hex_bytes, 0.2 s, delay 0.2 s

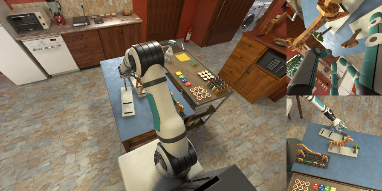R -145 669 791, -9 71 70, -99 3 -15, 31, tips 0 -24 147, 113 -37 129, 14 19 147, -14 19 147, -111 -36 131. Base. Camera 929, 0 78 63, 100 0 0

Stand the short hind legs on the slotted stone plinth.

8465DE7DB7AD82F7BFCC8800800800800800800800800800800800800800800800800800800
